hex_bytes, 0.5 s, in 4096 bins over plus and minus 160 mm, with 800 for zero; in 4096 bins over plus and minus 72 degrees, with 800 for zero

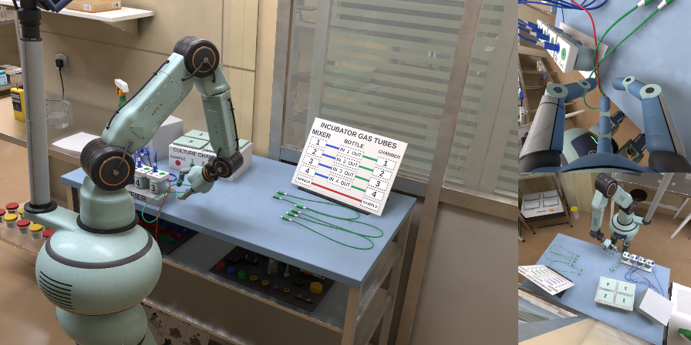R -217 822 1618, -62 63 47, 49 77 -41, 28, tips 0 -22 147, 19 11 146, -19 11 146. Base. Camera 897, 2 42 91, 100 -5 0

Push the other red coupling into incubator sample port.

7A18628AC84D7E37D0CDF800800800800800800800800800800800800
